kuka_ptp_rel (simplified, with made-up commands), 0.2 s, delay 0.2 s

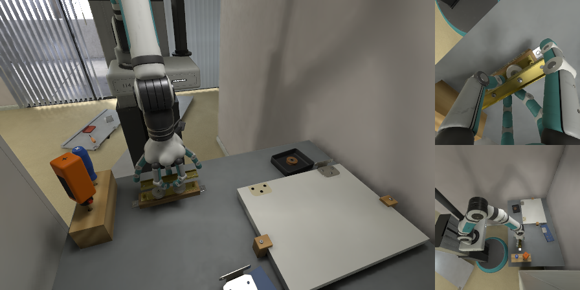R joints -4 31 121 1 28 4, 497 36 74, 0 1 -100, 100 0 0, 26, tips 0 -21 147, 89 -29 145, 12 17 146, -12 17 146, -90 -29 145. Torso joints 774. Camera 923 31 493, -76 26 -59, 31 95 1

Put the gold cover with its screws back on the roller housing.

PTP_REL {A1 0.13, A2 0.58, A3 -0.06, A4 0.00, A5 -0.52, A6 -0.13}
GRIP(11.8)
